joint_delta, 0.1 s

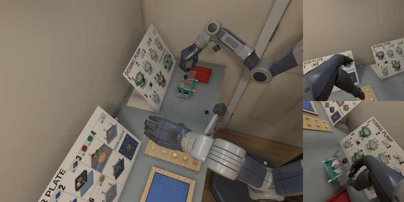R joints 19 34 -2 78 31 -88 -49, 564 -259 934, 0 0 -100, 79 61 0, 20, tips 15 29 124, 24 64 125, 6 64 125, -10 43 58, -22 41 52. L joints 12 25 6 116 31 -88 9, 523 193 1107, 30 -47 -83, -95 -11 -29, 96, tips 15 12 123, 21 -106 124, 4 -106 125, -13 -107 122, -28 -104 102. Torso joints 654. Base. Camera 416 454 1635, 30 -51 -81, -92 -38 -9

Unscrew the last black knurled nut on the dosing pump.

R443433506601334579792501t500499500i500500500m500501500r500499503l501499504 L500500500500500501500500
